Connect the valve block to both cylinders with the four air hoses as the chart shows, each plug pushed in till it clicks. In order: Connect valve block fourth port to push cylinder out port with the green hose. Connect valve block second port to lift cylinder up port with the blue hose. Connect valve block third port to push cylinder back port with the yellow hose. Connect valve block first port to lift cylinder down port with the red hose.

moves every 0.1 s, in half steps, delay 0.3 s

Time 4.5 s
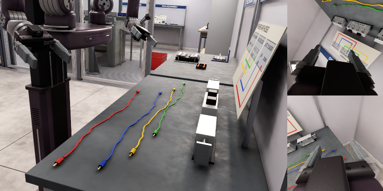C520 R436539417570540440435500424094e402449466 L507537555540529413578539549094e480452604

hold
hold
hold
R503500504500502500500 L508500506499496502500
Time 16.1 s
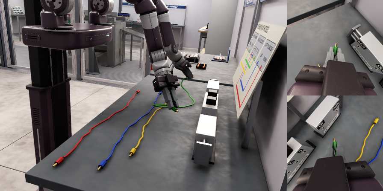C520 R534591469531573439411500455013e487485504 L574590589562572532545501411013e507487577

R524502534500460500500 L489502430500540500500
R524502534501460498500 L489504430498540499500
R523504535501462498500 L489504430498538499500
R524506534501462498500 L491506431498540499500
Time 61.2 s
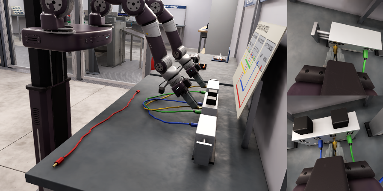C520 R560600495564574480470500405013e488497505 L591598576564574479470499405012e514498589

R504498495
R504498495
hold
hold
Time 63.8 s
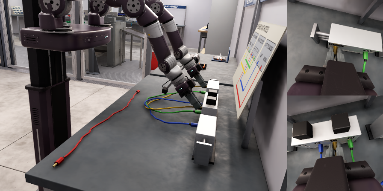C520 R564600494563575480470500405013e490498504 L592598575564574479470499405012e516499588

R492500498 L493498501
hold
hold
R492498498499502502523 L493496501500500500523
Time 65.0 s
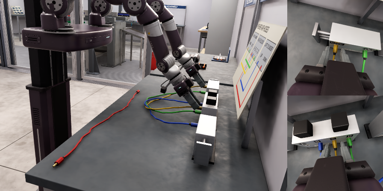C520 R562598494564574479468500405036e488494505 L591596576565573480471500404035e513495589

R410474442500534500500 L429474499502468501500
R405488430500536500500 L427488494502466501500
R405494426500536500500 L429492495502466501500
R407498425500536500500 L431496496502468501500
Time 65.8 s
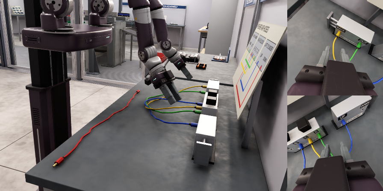C520 R532589475550574455433501426036e481479501 L567587576567574506510500400035e498480578

R406502424498534499500 L432500494502468501500
R405504426500534500500 L430502493501468503500
R406502424499534502500 L430502493499468502500
R405504426499534502500 L431502496500468500500
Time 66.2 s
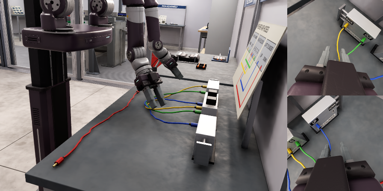C520 R513589460538574445417501444036e478477493 L552587575564574521532499405035e495478569

R406502428497536501500 L431504496502468501500
R405504430498536499500 L429504495502468501500
R404504427498534499500 L427504494500468500500
R404504427500534500500 L429504495500468500500
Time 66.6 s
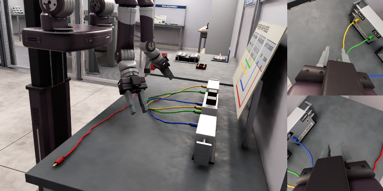C520 R496589446526574438408500462036e475477485 L540588574558575533550499413035e492477563

R405502430499534502500 L430504493499468502500
R405504430499536502500 L430506493499468502500
R404506432497536501500 L427506494499468502500
R404506432497536501500 L427508494500466500500
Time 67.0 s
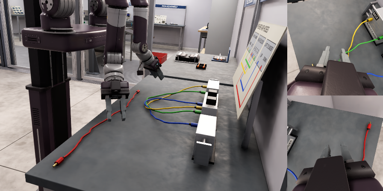C520 R475590430509574434401501488036e467478469 L524589572548575546570500429035e486477552

R405508435499536502500 L429512495500466500500
R413510441500534500500 L436516496499468502500
R423512452498532499500 L442518497499470502500
R442510468497524501500 L456514499499476502500
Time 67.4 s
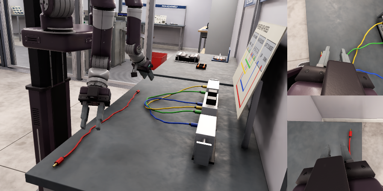C520 R458592417494574433400500509036e460479459 L511590570537575555583500444035e482478546

R465506481499516502500 L473510500499486502500
R484502492 L488506501499494502500
hold
hold
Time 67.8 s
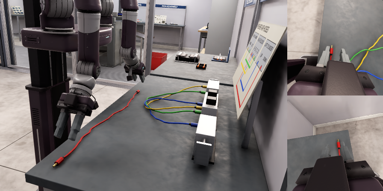C520 R442595406479574436405500531036e452482449 L498593569524575561593500463035e479481540

hold
hold
hold
R500498504 L500500504
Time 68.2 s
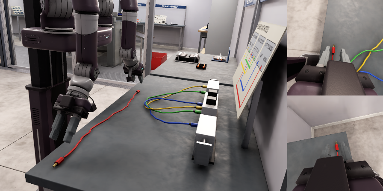C520 R441595405478574436406500533036e451483448 L498594569523575562593501464035e479482540

L499500506
R500496504
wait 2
R496518498 L500518504499496497500
R495540496 L501540507
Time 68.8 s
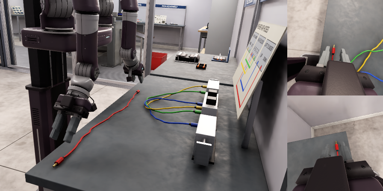C520 R441595406478574436406500533036e452483448 L498594569523575562593501464035e480482540

R495552496 L502552510500494500500
R497550496 L500550509
R498542499 L501544507498496499500
R497532501 L499534506
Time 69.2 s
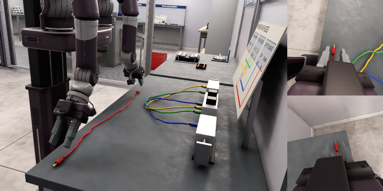C520 R441602405477574436406500533036e452490446 L498601570522575562594500467035e481489539

R499520502 L498522504
R499512502 L496514503
R499506502 L500508500
R499504502 L499506502
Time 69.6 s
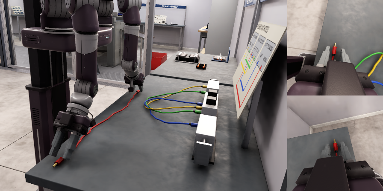C520 R441609404477574436406499533036e452496446 L498608571521575563595500469035e483495539

R499502502 L499504502
L499502502
R498502504
L499500502
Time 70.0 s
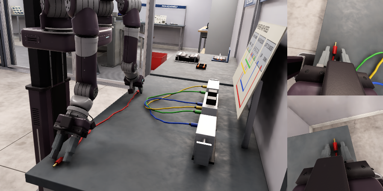C520 R441611404477574436406500533036e452499445 L498610571521575562595500469035e483498539

hold
R499502502501502498500
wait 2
R500500504500500500464 L499498502500500500464
hold
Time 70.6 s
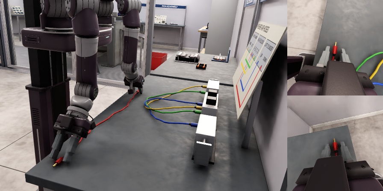C520 R441611404477573436406500533036e452499445 L498611571521575562595499469035e483498539

hold
L499500502
hold
R501498503501498498500 L499498502
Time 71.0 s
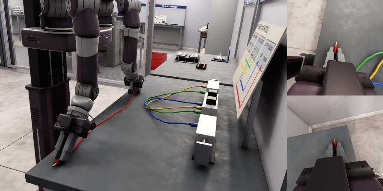C520 R440611404476573436406499534013e453499446 L498610571521575562595500469013e483498539

R505488504501494498500 L504488500500504500500
R513474506500490500500 L509474495500510500500
R525452508498482499500 L519450489500518500500
R541436511500472500500 L530434483500526500500
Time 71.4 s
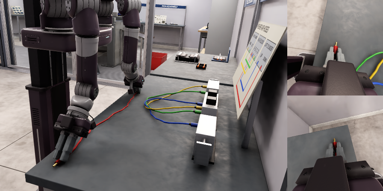C520 R441611404478574436405500532013e452498446 L499610571521575562595500468013e483497539

R560436513500466500500 L546436473500532500500
R579446511500462500500 L562446463500538500500
R594462512500460500500 L574460456500538500500
R605472512500460500500 L581472452501538498500
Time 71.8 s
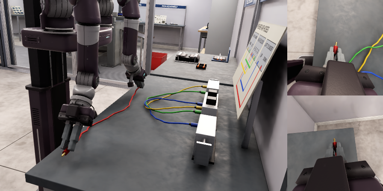C520 R448601406488574434402500518013e453490448 L503600568530576558589500455013e482489540

R609480512500460500500 L584482449501538498500
R613484514501458498500 L586486446500540500500
R609488517501458498500 L582490448498540499500
R609490519501458498500 L580492448498540499500
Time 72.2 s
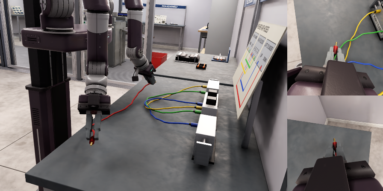C520 R467594408506574433400500490013e457482453 L519592558544576548574500432013e483481542

R601492521500460500500 L575494449498540499500
R598492522498460499500 L570494451498540499500
R590496525501460498500 L563496452498540499500
R584496529501458498500 L556498453498538499500
